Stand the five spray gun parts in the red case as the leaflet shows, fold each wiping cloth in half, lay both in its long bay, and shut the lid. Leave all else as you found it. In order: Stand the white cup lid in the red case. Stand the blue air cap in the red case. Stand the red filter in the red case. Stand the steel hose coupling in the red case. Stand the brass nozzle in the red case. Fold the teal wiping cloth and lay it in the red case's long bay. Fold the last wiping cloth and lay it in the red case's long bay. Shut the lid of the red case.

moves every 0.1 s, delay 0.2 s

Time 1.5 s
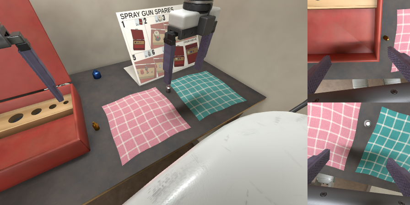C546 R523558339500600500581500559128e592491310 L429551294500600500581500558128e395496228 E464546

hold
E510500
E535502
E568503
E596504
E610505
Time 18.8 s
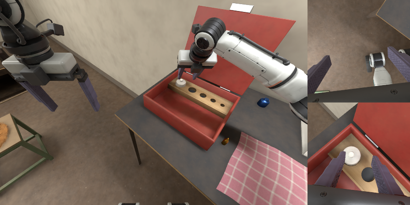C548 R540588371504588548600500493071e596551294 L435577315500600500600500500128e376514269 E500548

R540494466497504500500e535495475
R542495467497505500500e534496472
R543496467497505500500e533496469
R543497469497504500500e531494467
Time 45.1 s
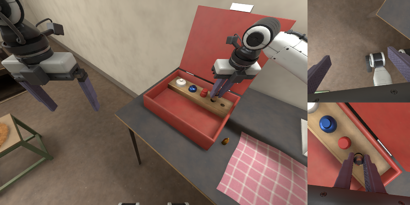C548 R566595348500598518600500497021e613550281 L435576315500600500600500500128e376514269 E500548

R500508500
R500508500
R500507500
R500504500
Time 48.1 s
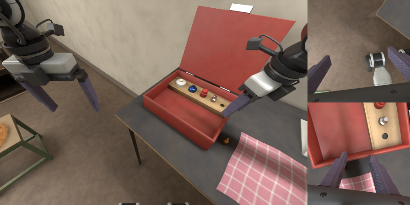C548 R565585313491598516585499552050e628544259 L435577315500600500600500500128e376514269 E500548

R495515479499490500500
R497509490499494500500
R499503497
hold
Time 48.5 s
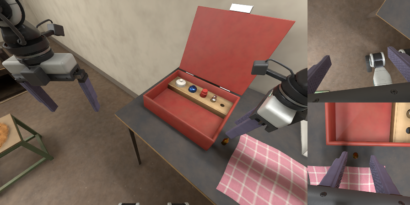C548 R563590302489598514574499567050e631544253 L435577315500600500600500500128e376514269 E500548

hold
R500510500499500500488
R500520500
R500526500
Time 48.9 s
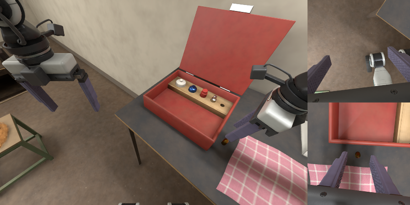C548 R563591301489598513573499568050e631544252 L435577315500600500600500500128e376514269 E500548

R500526500
R500524500
R500520500
R500512500
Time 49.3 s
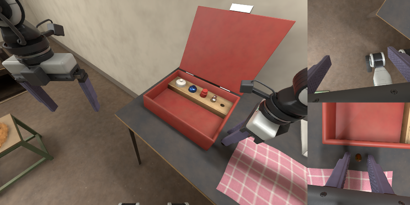C548 R563602301489599512573500568038e632546250 L435577315500600500600500500128e376514269 E500548

hold
hold
R500499500500500501475
hold
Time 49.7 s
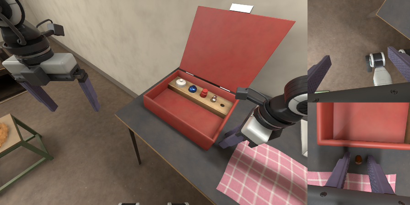C548 R563607301489599512573500568038e632547249 L435577315500600500600500500128e376514269 E500548

R500500500
hold
hold
hold
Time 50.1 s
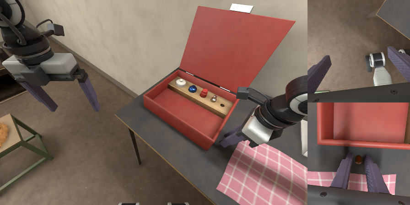C548 R563606301488598512573501568015e632547249 L435577315500600500600500500128e376514269 E500548

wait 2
R502490500
R506479501500501500500
R514468507
R520462514500502499500
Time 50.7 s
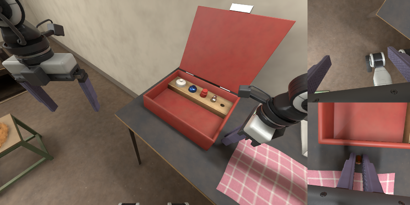C548 R564603301488598512573501568015e632546249 L435577315500600500600500500128e376514269 E500548

R519460523
R513463531499502500500
R506471540499502500500e488501534
R500480546501502500500
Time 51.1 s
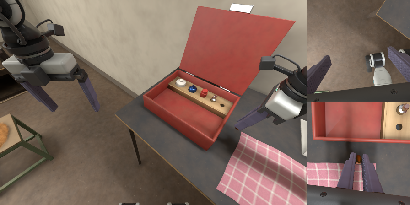C548 R572585311488599512575501566015e631543253 L435577315500600500600500500128e376514269 E500548

R496492549501503500500
R495505549501503500500
R500520542
R505529531501502499500
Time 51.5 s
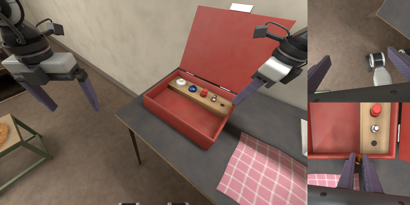C548 R571580328488599512577501564015e625544266 L435576315500600500600500500128e376514269 E500548

R507530519
R506524510
R504515503
R502505501501501500500
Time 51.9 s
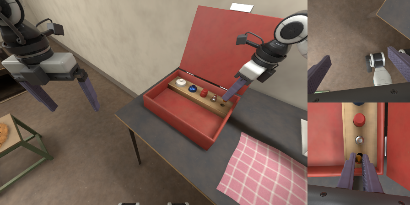C548 R573592340489599513578501562015e620549272 L435576315500600500600500500128e376514269 E500548

hold
R500500500
hold
R500504500
R500508500
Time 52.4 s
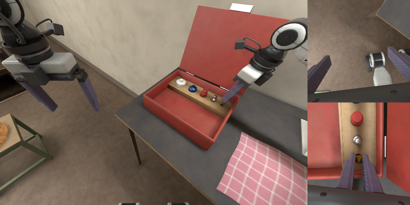C548 R573593341489598514579500561015e621549272 L435576315500600500600500500128e376514269 E500548

R500510500
R500509500
R500508500
R500508500
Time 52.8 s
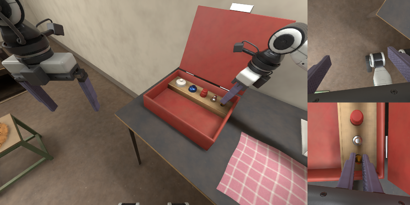C548 R573596341489598514579500561015e621550271 L435576315500600500600500500128e376514269 E500548

R500508500
R500507500
R500504500
hold
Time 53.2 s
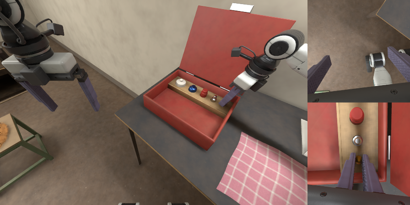C548 R573600341489598514579500561015e621552270 L435576315500600500600500500128e376514269 E500548

hold
R500501500500500500508
hold
hold
hold
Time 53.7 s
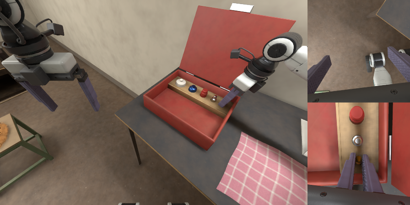C548 R573601341489598514579500561015e621552270 L435576315500600500600500500128e376514269 E500548

hold
hold
R500492500 L506501503500494500460
R499484500 L513502506500488500460
R498481500500498500500 L517502508500484500460
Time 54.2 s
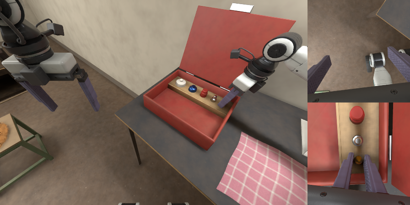C548 R573600341489598514579500561023e621551270 L436577315500600500600500503128e376514270 E500548

R498483499499496499500 L518502509499482500500
R496485498499493499500 L520502509499481500460
R494488499499491499540 L520502509500481500475
R493490499498489499540 L520502509501481500500e515492512
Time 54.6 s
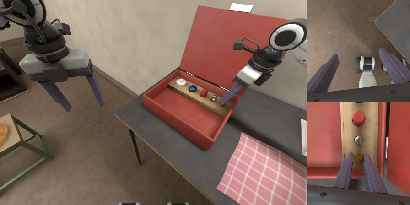C548 R572592340489599512575500566023e620549273 L444577319500600499596500529088e383512277 E500548

R492491498498487498540 L519502510500481500500e516492512
R491492499499486498539 L520502510500481499500e516494512
R492493500499485498500 L519502509500481499500
R492495500498485498500 L519502509500481500500
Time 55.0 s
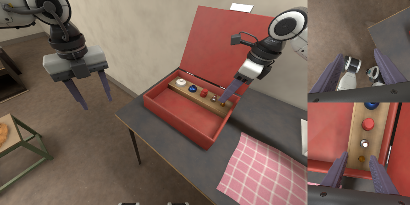C548 R569588340490599508561500579063e617547277 L453578323500600499583501555067e390509283 E500548

R492497501498485498500e494489509 L520502509500481500500
R493497502499485498500e495486508 L520502509500481499500
R493496502499485498500e494489508 L520502509500481499500
R493498502499485498500e493492508 L520502510501481500500
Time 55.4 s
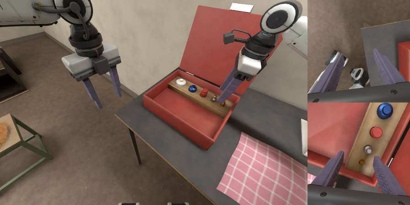C548 R566586340491600504544500590066e614545280 L460579326500600499567501575067e396507286 E500548

R493499502500485498500e494490507 L519502510501481500500
R493498502500485497500e494493506 L519502509500481499500
R493498502500485497500e492494508 L519502509500481499500
R492499503500485498500e493491507 L520502510500481500500
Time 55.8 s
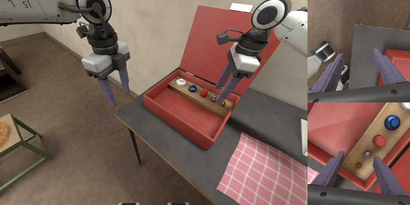C548 R562585341495600501520500598066e611540284 L470580331501600499539500592067e406506292 E500548

R493498503500485498500e494489506 L520502509500481500500
R493498502500485498500e493492506 L520502509501482499500
R493499502500486497500 L519503509501482499500
R493499502500485497500 L520502510500481499500
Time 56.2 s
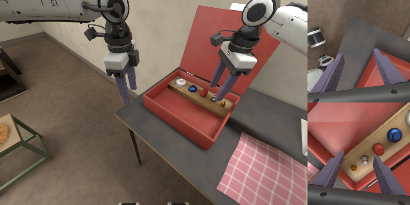C548 R559585342498600500497500600066e608536287 L479581335502600499511500599067e415505295 E500548

R493499502500485498500 L520502510500481500500
R493498503501485498500 L519502510501481500500
R492498503501485497500e494492504 L519502509501481499500e510500501
R492498502501486497500e495488503 L520502509501481499500e521500503
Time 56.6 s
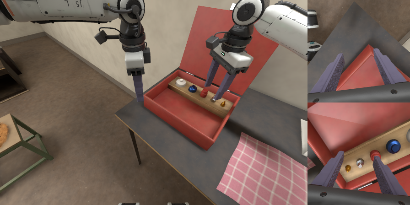C548 R556584343502600500474500597066e604536290 L487582339502600500482500598067e424506298 E500548

R493498502501486498500e496491503 L520502510500482500500e525500503
R495499502501487499500 L518502509500483500500
R495498502501489499500 L514501507501486500500
R496499501500494499500 L508501503501492500500
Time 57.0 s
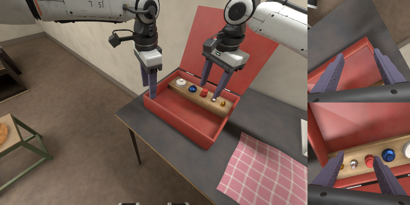C548 R553584344505600502457500590066e603532291 L495583343503600501459500591067e431506299 E500548

L503500501
R500500500500500500500
hold
hold
B500500496
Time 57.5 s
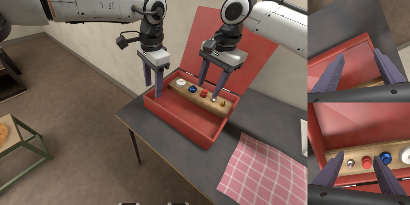C548 R552583344506600503450500586066e602532292 L498583344502600502450500586067e436506299 E500548

B500500489
B501500481
B501500473
R501501500 B501500466
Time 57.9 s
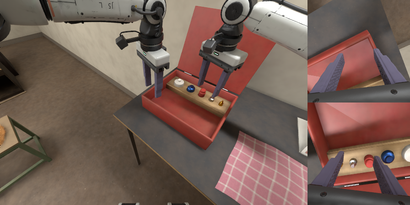C548 R552583344506600503450500586066e602532292 L498583344503600502450500586067e435506299 E500548

L501500500 B501500459
B501500452
B501500445
B502500440
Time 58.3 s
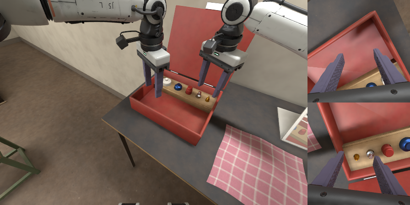C548 R553584344506600503450500586066e602532291 L498583344503600502450500586067e436506299 E500548

L501500500 B502500435
R501500500 B502500430
B502500426
B502500423
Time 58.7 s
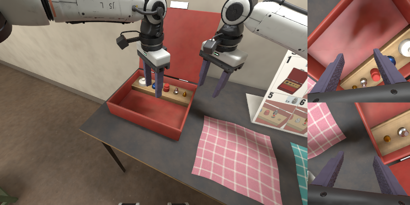C548 R553584344506600503450500586066e600532294 L498584344503600502450500586067e434506297 E500548

B502499420
B502499418
B502500417
B502500417
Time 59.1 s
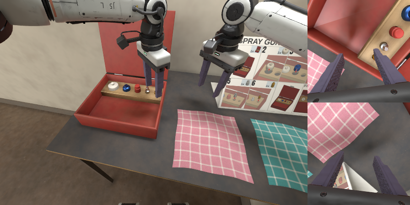C548 R553584344506600503450500586066e602532291 L498583344502600502450500586067e436506299 E500548

B503500418
B503500419
B502500420
B502500423
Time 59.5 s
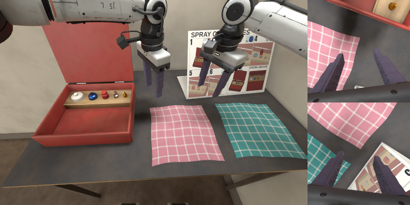C548 R553583344505600503450500586066e600532294 L498583344502600502450500586067e433507297 E500548

B502500426
B502500430
B502500435
B502500440
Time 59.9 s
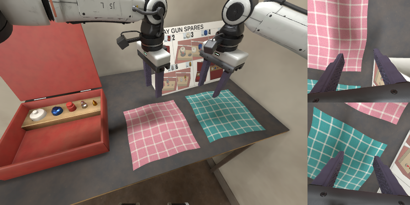C548 R553584344505600503450500586066e602532291 L498583344502600502450500586067e436506299 E500548

B501500446
R499500500 B501500452
B501500459
L499500500 B501500466
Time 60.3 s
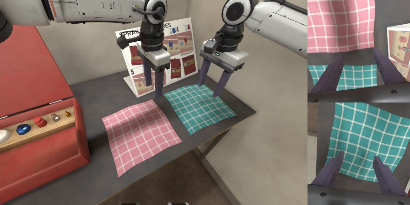C548 R553583344505600503450500586066e602532291 L498583344502600502450500586067e436506299 E500548

B501500474
B501500481
R499500500 L499500500 B500500489
R499500501
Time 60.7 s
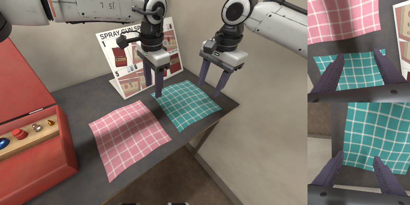C548 R553583344505600503450500586066e602532291 L498583344502600502450499586067e436506299 E500548

hold
hold
R500500500
L500500500
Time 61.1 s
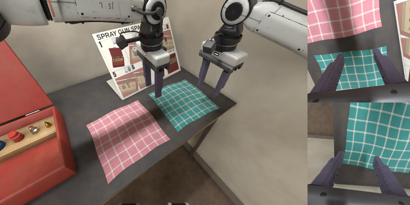C548 R552584344506600503450500586066e602532292 L498583344503600502450500586067e435506299 E500548

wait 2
R503505506 L505507500
R506511514 L510515500
R507521522500501501500 L515523500
R506528529 L519528500500501500500
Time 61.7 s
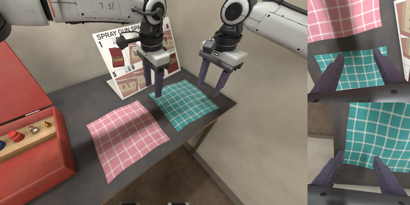C547 R553585346506600503450500586066e601533292 L499585344503600502450500586067e437508300 E500548

R502531533 L521531500
R499531533501500499500 L522531500500501500500
R500530530 L519528499
R502527526 L515525499
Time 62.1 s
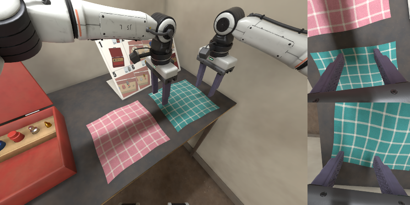C548 R555597359505600502451500587066e593538297 L507598344502600501450500587067e446516302 E500548

R501521517 L509520500
R500516509501500500500 L504516500
R500513503 L501512500
R500512501 L500510500
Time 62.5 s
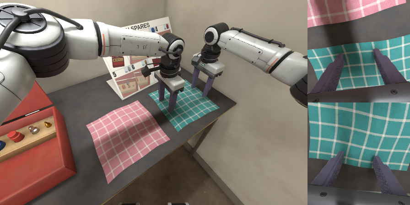C548 R555607367506600502451501587066e587541299 L513607344502600501451500587067e450521302 E500548

R500507500 L500506500
L500504500
hold
hold
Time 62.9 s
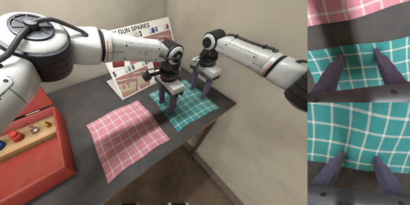C547 R555611369506600503451500587066e586544300 L513611344503600502451500587067e451523303 E500548

R500503499500501500490 L500504501500501500490
R499503499500501500490 L501503501500500500490
R499503499499500500490 L501503501500500500490
R498503500500500501490
R498503499500500501490 L501503501500500500490
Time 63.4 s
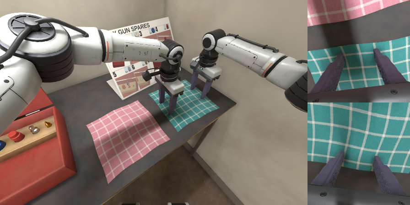C547 R555611368506600503451500587060e586544300 L513610344502600501451500587067e451523303 E500548

R498503499500500500490 L502503502500500500490
R497503500500500500490 L502503502500500499490
R497503500500500500490
R498503499500500500490 L502503501500501500490
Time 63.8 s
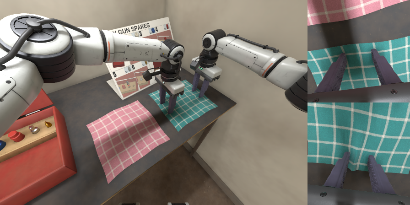C547 R555611368506600503451500587041e586544300 L513611344502600501451500587057e452524303 E500548

R498503499499500500490 L503503501500501500490
R498503499499500501490 L503503500500500499490
R498503499500500501490 L502502501500500499490
R499501499500500500491 L501501501500500500490
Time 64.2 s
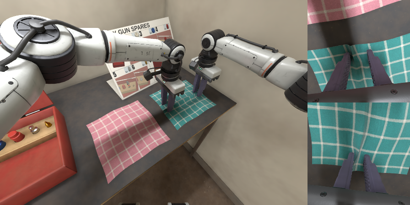C547 R554611368506600503451500587017e586544300 L514611345502600501451500587029e453524303 E500548

R499499499500500500494 L501499500500500500490
L501499500500500499491
L500499500500500499491
L500500500500500500495
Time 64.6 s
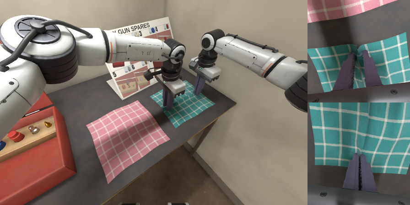C548 R554610367505600503451500587003e586544299 L514610345502600501451500587010e453524303 E500548

hold
hold
hold
R500492500499500502500 L499493500
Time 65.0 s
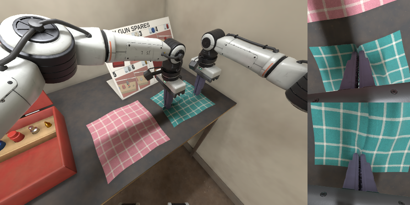C548 R554610367505600503451500587003e586544299 L514610345503600501451500587003e452524303 E500548

R499484499498500503500e500490501 L499484500499500501490
R499476499498500502500e500486500 L499476501499500502500
R500471500499500501500e500485500 L499472500
R500465500 L499465499
